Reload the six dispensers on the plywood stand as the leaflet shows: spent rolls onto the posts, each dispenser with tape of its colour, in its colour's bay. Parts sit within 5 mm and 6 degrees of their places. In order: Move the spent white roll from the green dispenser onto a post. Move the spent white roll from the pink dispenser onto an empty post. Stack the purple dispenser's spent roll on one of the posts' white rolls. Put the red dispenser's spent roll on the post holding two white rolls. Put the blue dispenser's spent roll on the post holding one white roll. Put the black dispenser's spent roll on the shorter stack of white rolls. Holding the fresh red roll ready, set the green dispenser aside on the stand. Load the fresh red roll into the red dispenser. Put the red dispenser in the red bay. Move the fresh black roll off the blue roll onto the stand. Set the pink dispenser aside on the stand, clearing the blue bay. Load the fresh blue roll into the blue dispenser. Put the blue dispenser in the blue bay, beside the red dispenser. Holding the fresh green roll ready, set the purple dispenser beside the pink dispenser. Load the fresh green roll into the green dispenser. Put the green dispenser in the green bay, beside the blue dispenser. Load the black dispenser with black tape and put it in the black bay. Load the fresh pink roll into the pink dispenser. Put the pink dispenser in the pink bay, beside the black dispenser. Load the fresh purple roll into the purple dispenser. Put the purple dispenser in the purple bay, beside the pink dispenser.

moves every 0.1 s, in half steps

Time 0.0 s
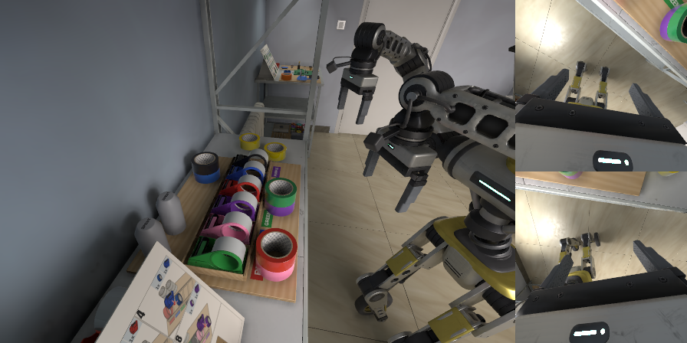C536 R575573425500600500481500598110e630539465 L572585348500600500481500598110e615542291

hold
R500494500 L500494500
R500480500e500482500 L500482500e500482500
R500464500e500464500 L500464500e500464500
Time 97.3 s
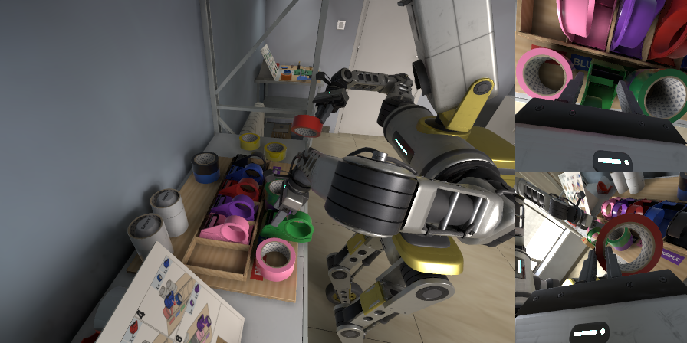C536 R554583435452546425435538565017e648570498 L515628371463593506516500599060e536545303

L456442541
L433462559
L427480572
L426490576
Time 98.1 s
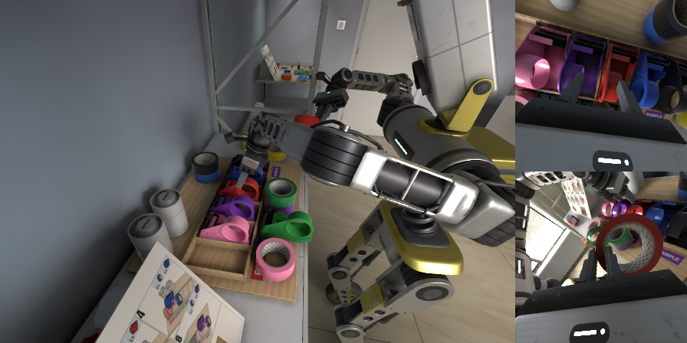C536 R554583436452546425435538566017e648571498 L487619400464593506516500599060e533551332

L460514552
L478514534
L488510518
L494504507
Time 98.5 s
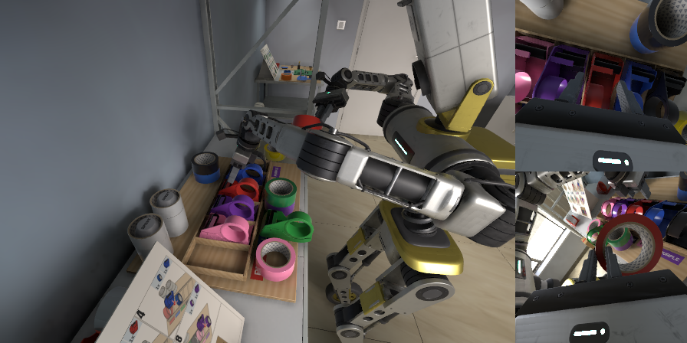C536 R554583436452546425435538565017e648571498 L481621409464593506516500599060e533558342

hold
hold
L496512501
L489524502
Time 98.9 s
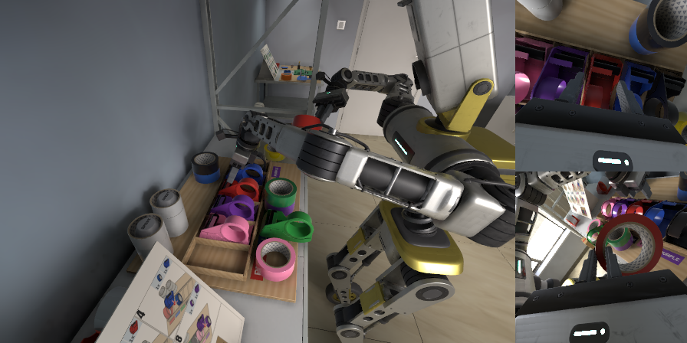C536 R554583436452546425435538565017e648571498 L480622409463593506516500599060e533559343

L485534503
L481538504
L483540504
L485538503
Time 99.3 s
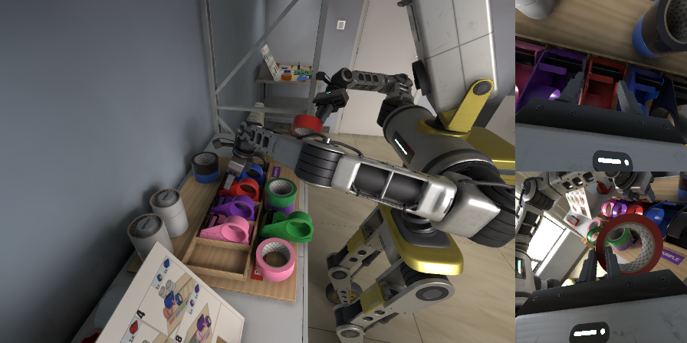C536 R554583436452546425435538566017e648571498 L476631410463593506516500599060e533565346

L487528501
L491518502
L496510501
hold
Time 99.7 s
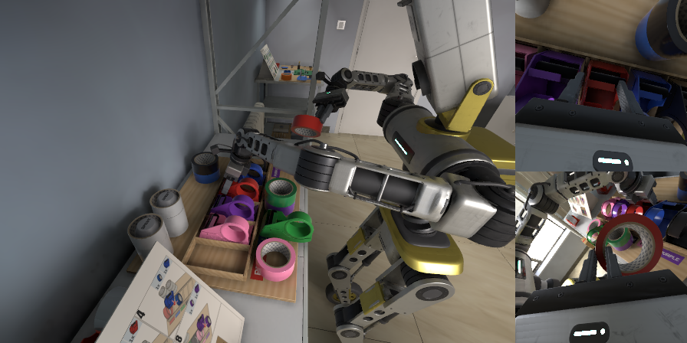C536 R554583436452546425435538565017e648571498 L474635410463593506516500599060e534569348

hold
L500500500500502500470
hold
hold
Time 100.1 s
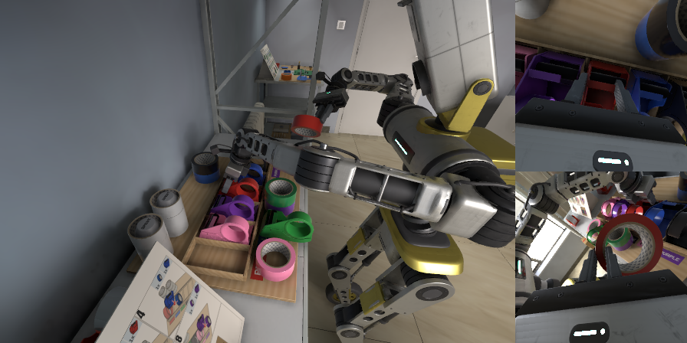C536 R554583436452546425435538565017e648571498 L474635410463593506517500599049e534569348

hold
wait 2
L502484500
R498498498 L502466500e501476496
R488496489 L500450498e503464495
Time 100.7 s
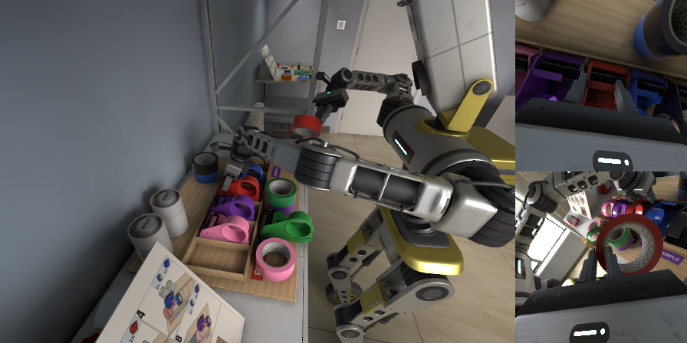C536 R554583435452546425435538565017e648571498 L475632410463593506517500599049e534567347

R475492476 L505440497502500498500
R457488462 L512426492511502496500
R444484448 L523412489517504496500
R434482438 L528406486522504495500
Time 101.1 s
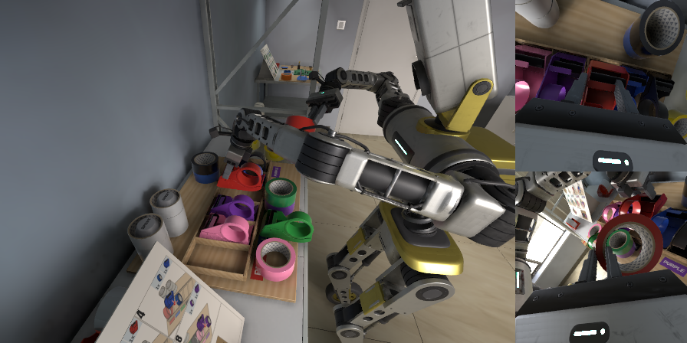C536 R545581427452546425435538565017e632570504 L477615409465593514519492598049e533557339

R430480437 L534408487524506493500e498454428
R432480440 L538422488528506492500e501464422
R439480445 L541440489531508491500e501480420
R454484459 L543464491531508489500
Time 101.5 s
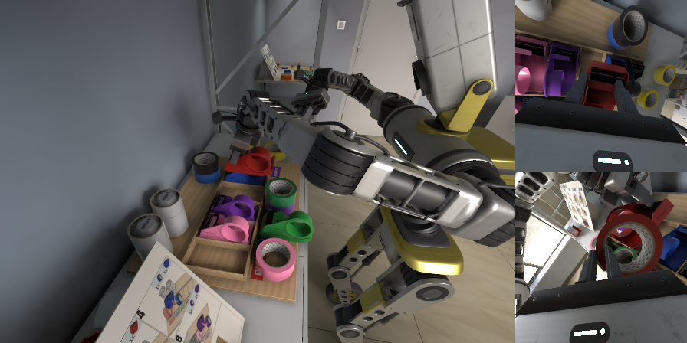C536 R530577414452546425434538565017e603573505 L485598406471589534522471593049e533549322

R471490473 L542482495533508489500
R486496489 L537498500533508491500
L528506504533508491500
L518516510533508491500
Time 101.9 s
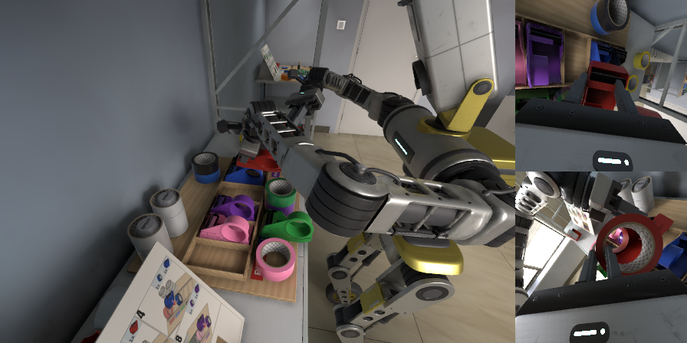C536 R526576410452546425435538566017e596573504 L493597406480579557524448582049e532555308

L509522516533508491500
L500520516526508492500
L495516513517504496500
L496510509511502498500
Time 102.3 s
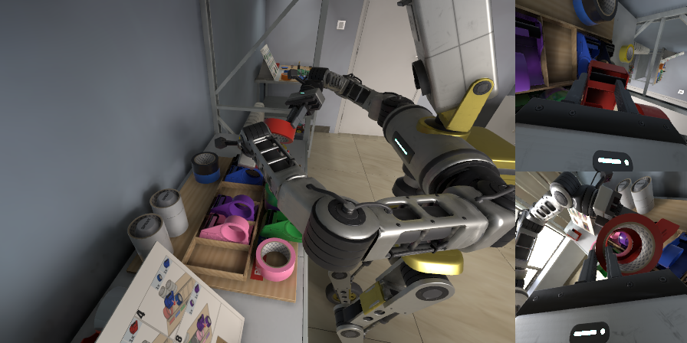C536 R526576410452546425435538566017e596573504 L494601409487568573525431568049e531566303

L499506504506502499500
L500502500502500498500
hold
hold
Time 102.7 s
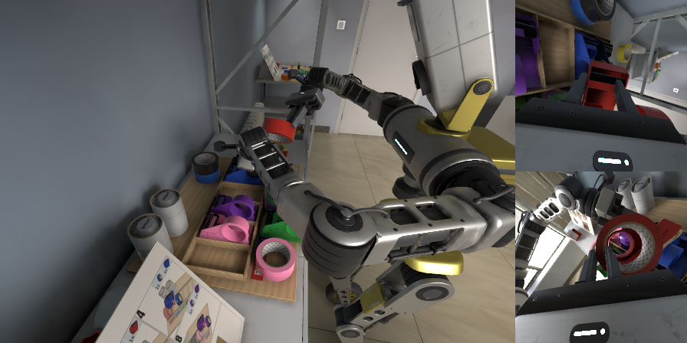C536 R526576410452546425435538566017e596573504 L494602409488565575525429566049e531568303

R497510487
R491522475498500498500
R487534468
R485540468
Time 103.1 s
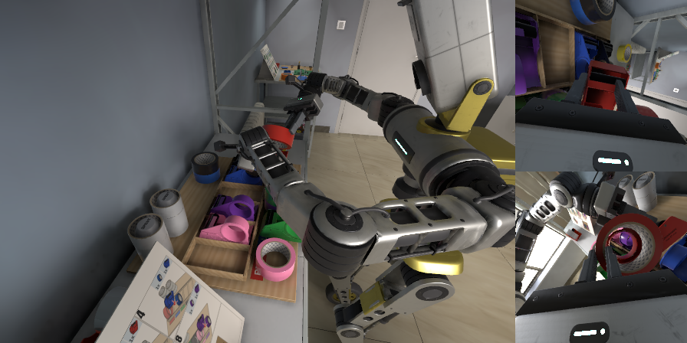C536 R524580406453546425435539565017e592575503 L494602409488566574525429566049e531568303

R487536475e477508493
R491528484e487502495
R495520487
R497514487
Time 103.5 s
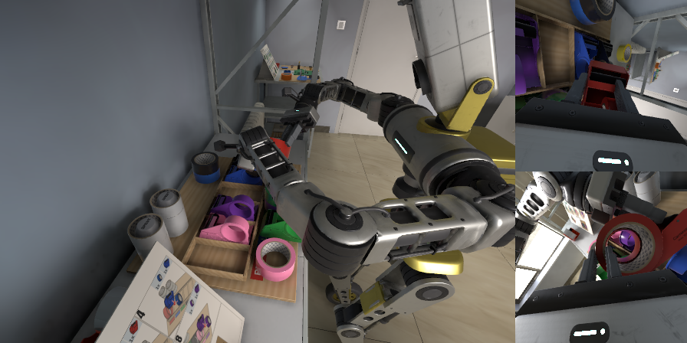C536 R522587402453546425435539565017e587576501 L494602409488566574525429566049e531568303

R495514487
R493516484
R494518482
R494518480
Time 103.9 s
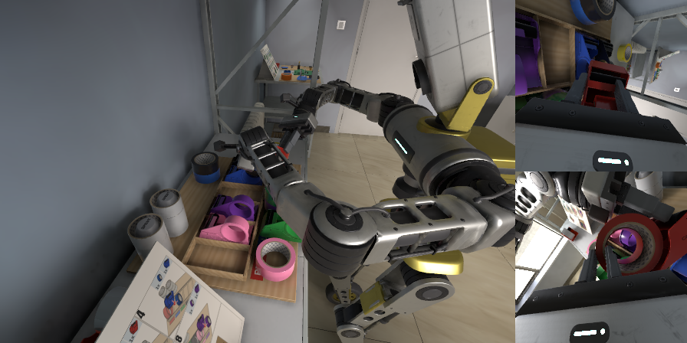C536 R520591398452547425435539566017e584578500 L494602409488566574525430566049e531568303

R494518480498500500500
R494516482
R496508489
R499504494
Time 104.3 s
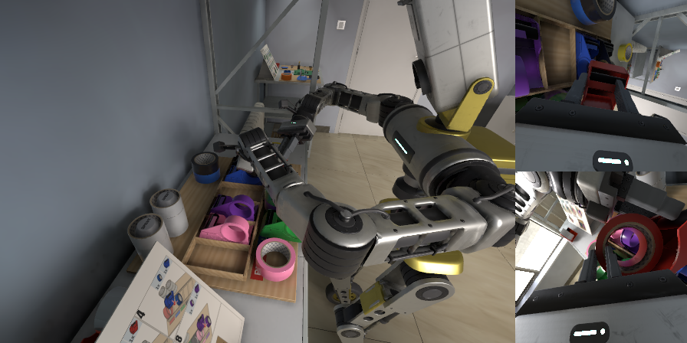C536 R519594395452546425436539566017e581579498 L493602409488566574526430566049e531568303

hold
hold
R500500500500500500500
hold
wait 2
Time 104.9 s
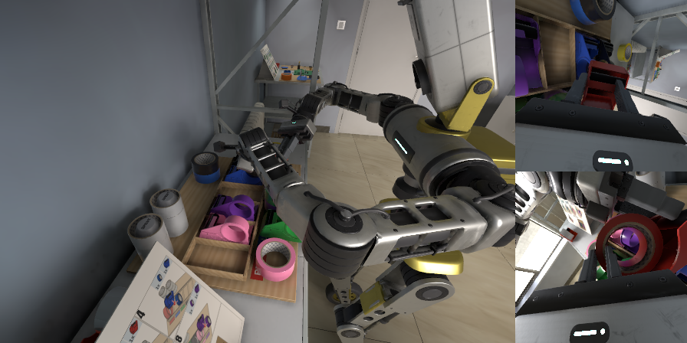C536 R519594395452546426436539566017e581579498 L494602409488566575526430566049e531568303

R498500498500500500517
hold
hold
R505494507500498500500
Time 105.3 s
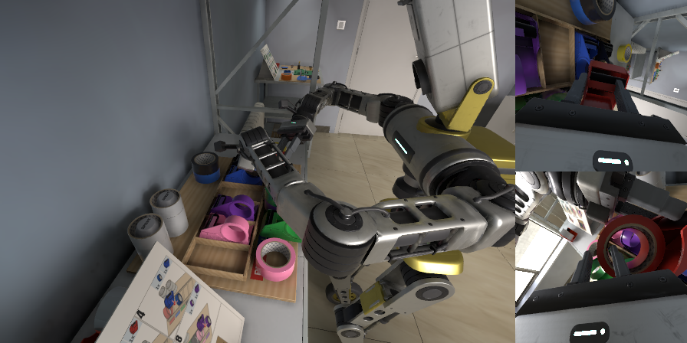C536 R519594395452546426436540566034e581579498 L494602409487566574525429566049e531568303

R509482514
R503474531502500498500
R494476552507502497500
R475494566514504493500 L494496492497500503500
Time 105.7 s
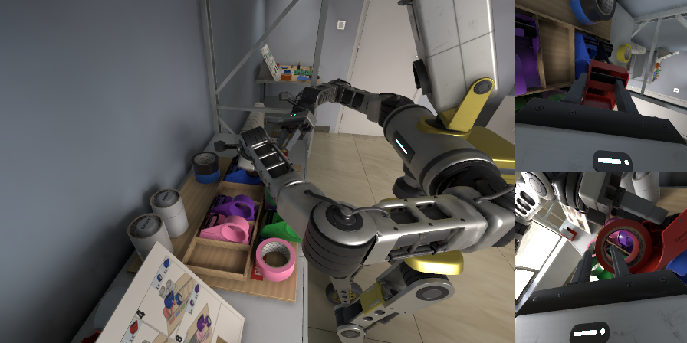C536 R519589402453549427436539567034e586577501 L494602409487566574525429566049e531568303

R451520573521506490500 L486492482492498508500
R438534574523506489500 L476490472486496515500
R438536574523506487500 L467486464483494521500
R440536577525508489500 L463484457481494522500
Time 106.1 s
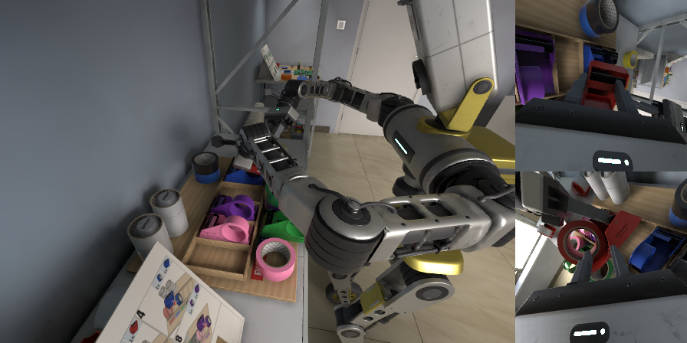C536 R507595419455564438442532575034e585576500 L489600404477570568531439573049e532563302

R440536577525508489506 L459482454478494524500
R438536576525508489500e469492485 L459482454478492526500
R438534576525508489500e465490482 L461482456478492526500
R440534577525508487500e462488479 L461482456478494524500
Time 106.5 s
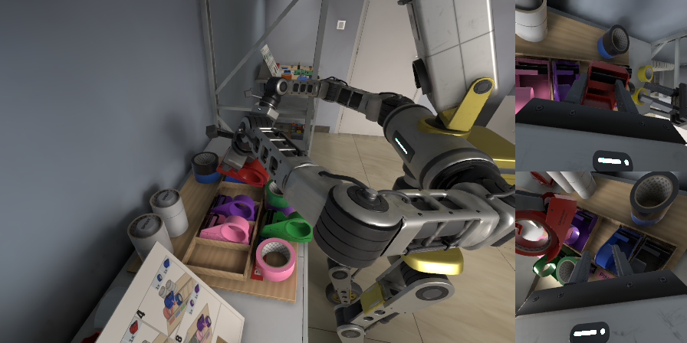C536 R494603436458578454449522583040e578575497 L479596394460574554537460584049e534556300

R440534577525508487500e459492474 L461480456478494524500
R439534579525508489500 L459480454478494526500
R440534577525508489500 L461480454480494526500
R443530573525506491500 L463482457480494524500e509476498
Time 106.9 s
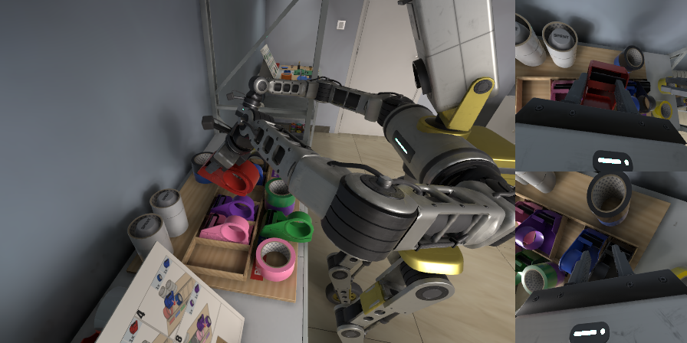C536 R480611453464589471455511589040e568574490 L470592384443572539539482590049e535551298

R448528566522506493500 L464482459481494522500
R460522552518506494500 L471482467483494519500
R471516539513504495500 L479486475489496514500
R483508523 L489492485492498508500
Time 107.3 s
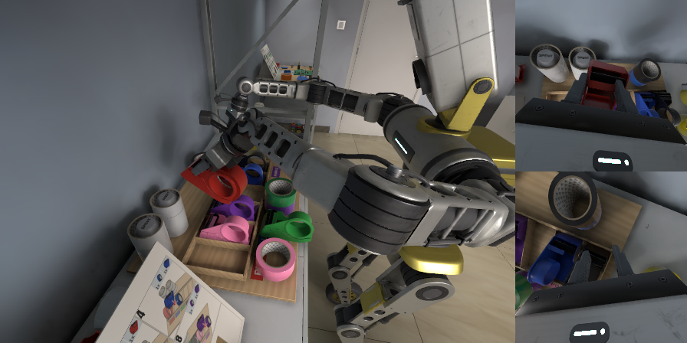C536 R471616465469594484458501591040e560573482 L463589376431567529537499593049e537548298

R492502508502502500500
R498500502502502500500
hold
hold
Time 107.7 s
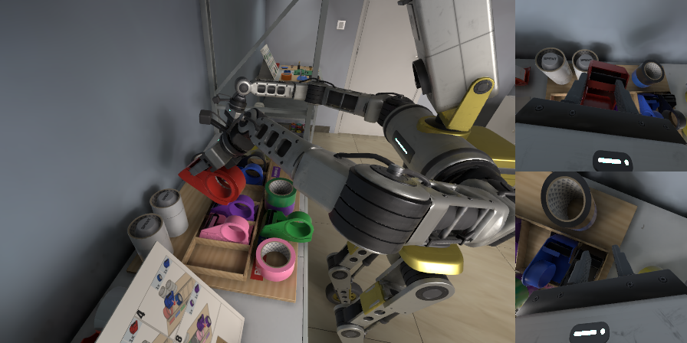C536 R470616466469594486459500591040e559573481 L463589376430566527537501593049e537547298

B500500507
B500500522
R499498496 B500500540
L499500494 B500500551
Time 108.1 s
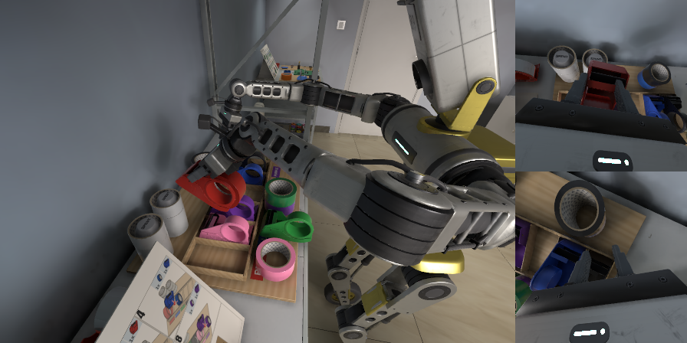C536 R465616456470594484453500588040e552573477 L463589366428566522531501595049e542547293

B500500553
R500500500 B500500546
B500500532
R502500502 B500500514
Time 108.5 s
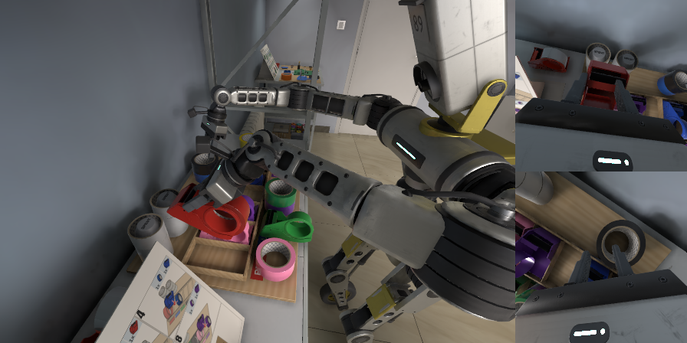C536 R455616433472594480442500581040e538573466 L466589343426566513517501599049e554547282

R503500507 L501498506
hold
R500500500
hold
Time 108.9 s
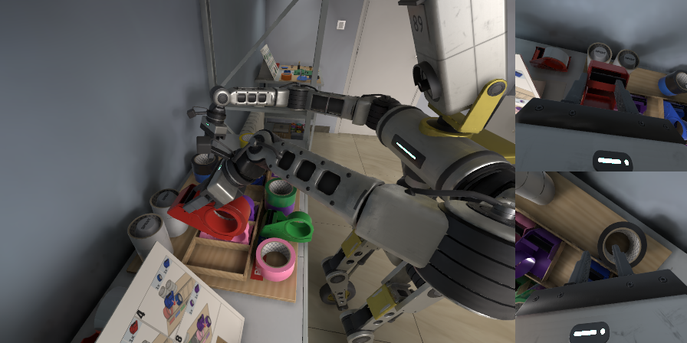C536 R455616434472594480441500581040e538573466 L466589344426566512517501599049e554547283

hold
hold
hold
R500516500
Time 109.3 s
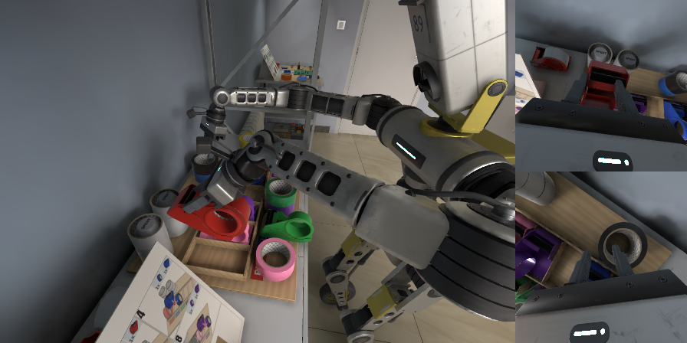C536 R455616433472594480441500581040e538573466 L466589343426566512517501599049e554547283

R500532500
R502544500
R502546500
R502540500
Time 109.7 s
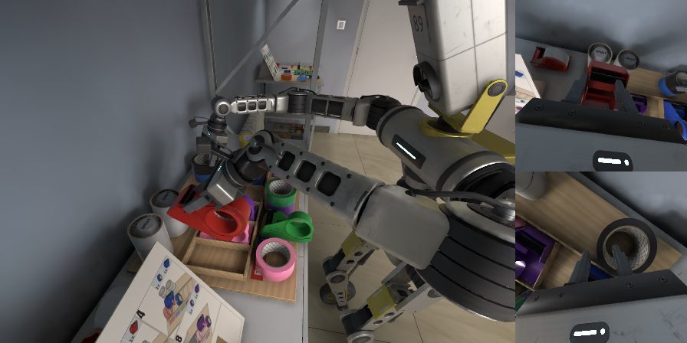C536 R455626433472594480441500581040e539577467 L466589343426566512517501599049e554547282

R500526500
R500512500
hold
R500500500
R500500500500500500460
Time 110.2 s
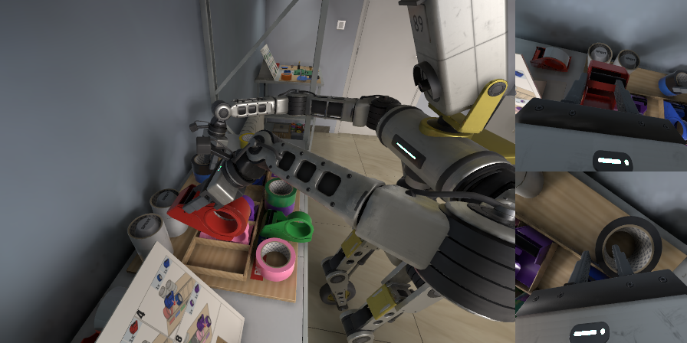C536 R455629433472594480441500581040e539578467 L466589343426566512517501599049e554547282

hold
hold
hold
hold
hold
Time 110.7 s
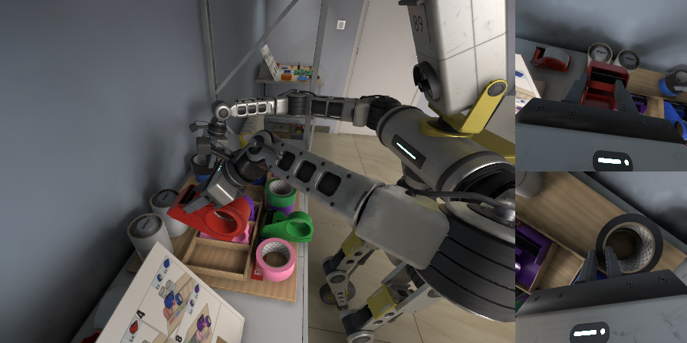C536 R455629433473594480441500581017e539578466 L466589343426566512517501599049e554547282

R500482498
R498466489
R494466456
R487480419
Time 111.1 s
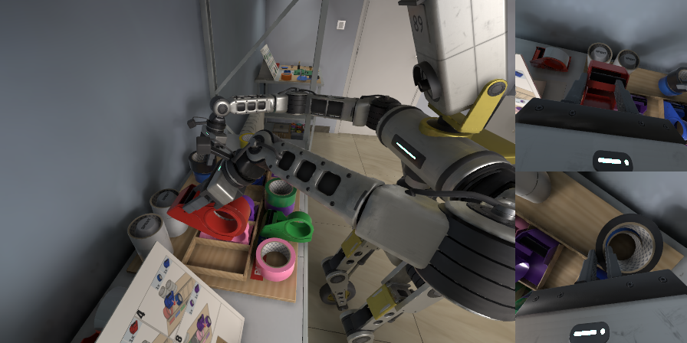C536 R454624429473594480441500581017e537576464 L466589343426566512517501599049e554547283

R484492400e471492436
R484500398e473492430
R485518404e477502427
R487534419e482514432
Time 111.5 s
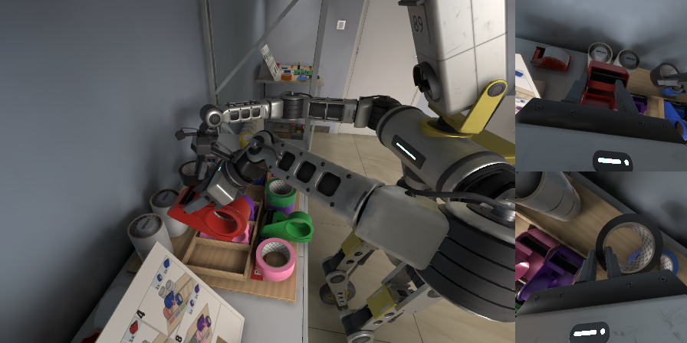C536 R451625407473594480441500581017e531576448 L466589343426566512517501599049e554547283

R493538449e491516457
R496534481
R498520498
hold
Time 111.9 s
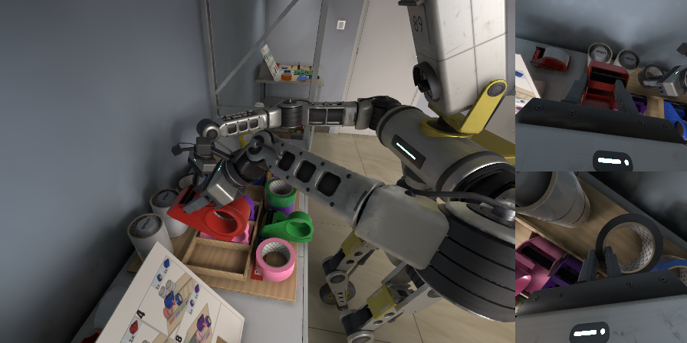C536 R449632400473594480441500581017e530579442 L466589343426566512517501599049e554547283

hold
hold
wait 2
R500508500 L502516500
R500520500 L502534498
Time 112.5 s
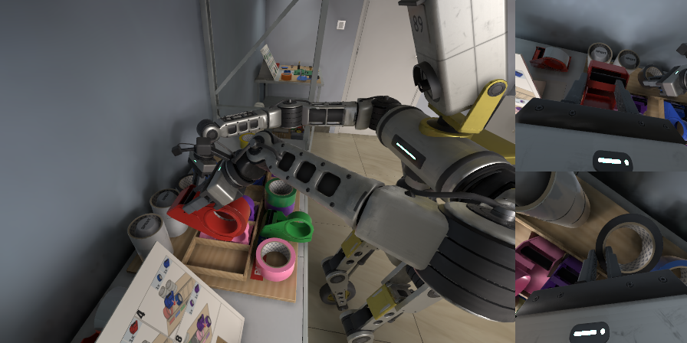C536 R449632400473594480441500581017e530579442 L466589343426566512517501599049e554548282

R500528498 L500556498
R500526500500500502500 L500570500
R502520500 L502580498500498498500e490534500
R502514502 L502580498e489534502
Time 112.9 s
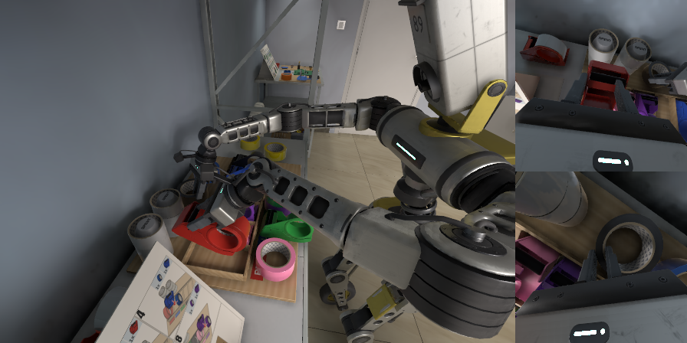C536 R449638400472594480441500581017e530582442 L466605343426566512516500599049e552555282

L502570500e492534500
L502560498502500500500e491534502
R500500498 L502548498e496526499
L502536498e495518503
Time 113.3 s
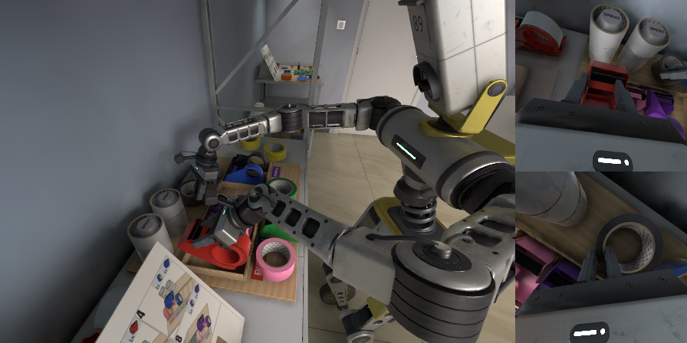C536 R449639400472594480441500581017e530583442 L466619343426566512516500599049e550563282

L500528500499500496500
R500500500 L500528500498500491500
L498528500498500483500
L496526501496500474500
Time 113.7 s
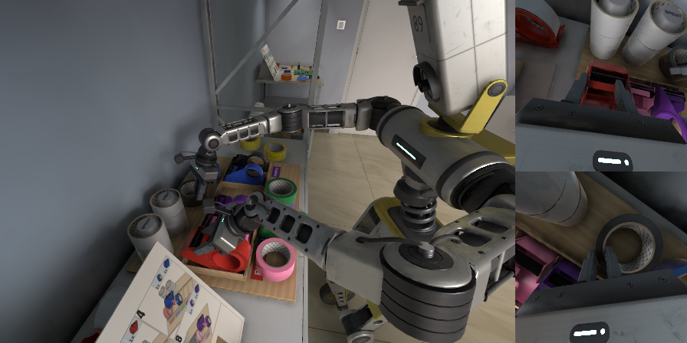C536 R449639400472594480441500581017e530583442 L466626343429569511516500599049e549565285

L496524501494500470500
L498522502495500468500
L498520500495500468500
L500518502494500470500
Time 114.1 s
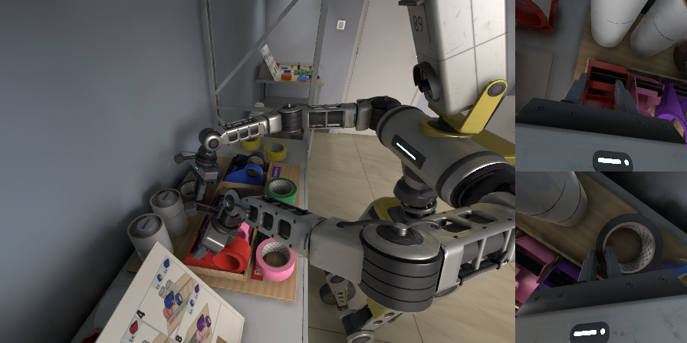C536 R449639400472594480441500581017e530583442 L465631343447584509516500599049e545566292

L500516502497500479500
L498510502497500485500
L496508499498498489500
L498506502498500491500
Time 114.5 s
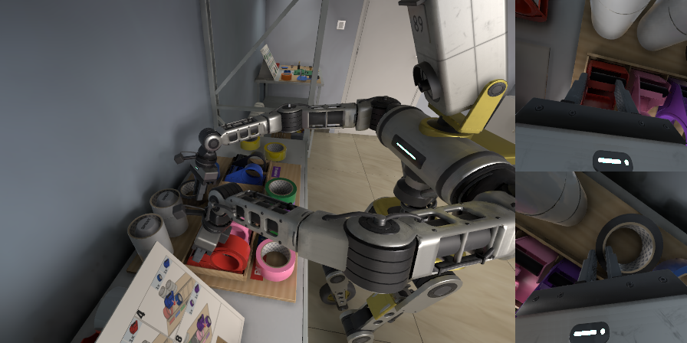C536 R449639400472594480441500581017e530583442 L464635343460592506516500599049e543569299

hold
L500500500
hold
hold
R500502500500500500517 L500502498500500500511
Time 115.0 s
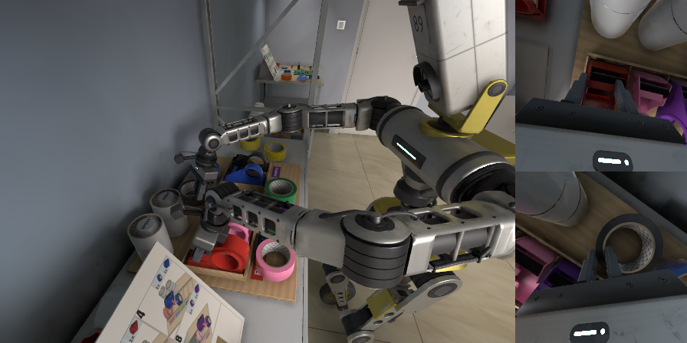C536 R449639400472594480441500581017e530583442 L464635343463593506516500599049e543569300

hold
hold
L500500500
R500490502 L502492500
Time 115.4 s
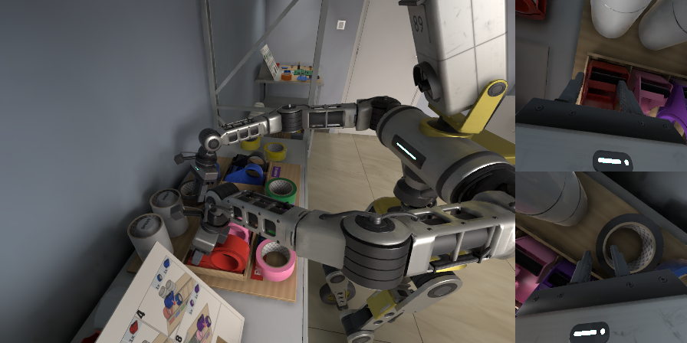C536 R449640400472594480441500581034e530583441 L464635343463593506516500599060e543569300

R500474502 L508478500e504478493
R504462519 L515458497
R509464549 L519438498
R513470579500500500506 L520440521
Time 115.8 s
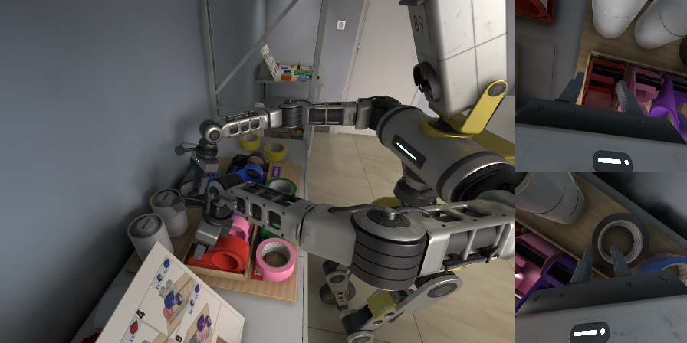C536 R450633405472594480441500581034e531580447 L467627343463593506516500599060e544563296

R516476594 L521462560
R515482596e525488569 L523486581e489484547
R515486589e526488559 L521494581e491488549
R510486572 L516498565e493494541
